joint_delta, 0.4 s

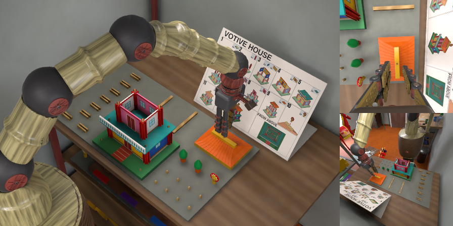R joints 18 39 27 67 1 48 -105, 691 -217 126, -1 1 -100, 100 -6 -1, 28. Torso joints 257. Base. Camera -306 -777 1461, 52 41 -75, 62 -78 0

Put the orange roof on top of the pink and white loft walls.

R500517507493497475502500 B500500500
